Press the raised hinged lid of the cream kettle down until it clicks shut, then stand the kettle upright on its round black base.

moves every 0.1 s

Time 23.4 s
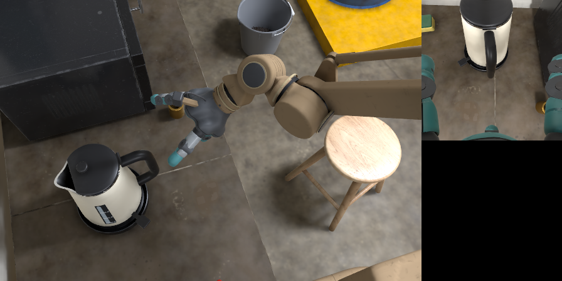C565 R491692346428567482508534594133t500420620i570541619m430540620e590594300

hold
hold
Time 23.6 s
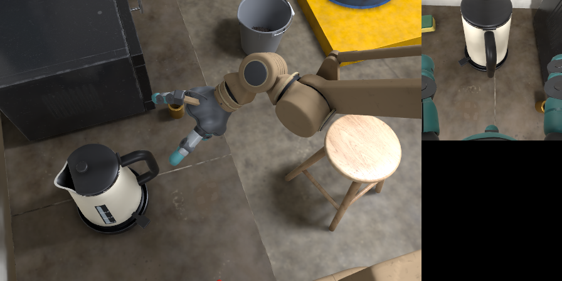C565 R491691346428567482508534594133t500419620i570541620m430540620e590593300

hold
hold
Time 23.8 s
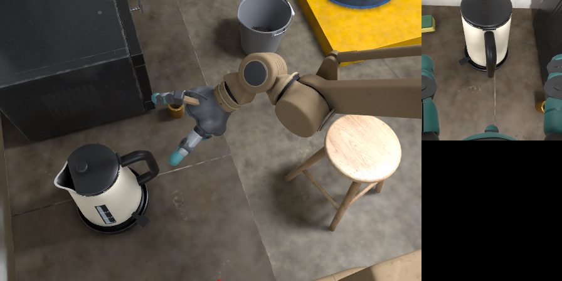C565 R491691346428567482508534594133t500419620i570540620m430540620e590593300

hold
R500500499
